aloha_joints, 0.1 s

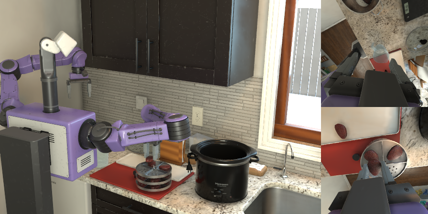R joints 130 73 50 129 -53 -98 85, 398 -274 1057, 1 1 -100, -7 -100 -1, 38. L joints 142 41 60 93 87 119 -126, 481 202 1276, 0 0 -100, 77 -64 0, 94. Torso joints 837. Base. Camera -1099 -1089 1780, 86 44 -27, 46 -89 1
[2.479, 0.708, 1.052, 1.621, 1.523, 2.076, -2.203, 1.00, 2.271, 1.271, 0.870, 2.243, -0.917, -1.705, 1.485, 0.40, 0.837, 0.000, 0.000, 0.000]

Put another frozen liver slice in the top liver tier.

[2.479, 0.708, 1.052, 1.621, 1.522, 2.076, -2.204, 1.00, 2.377, 1.616, 0.826, 2.383, -0.884, -2.003, 1.513, 0.36, 0.837, 0.000, 0.000, 0.000]
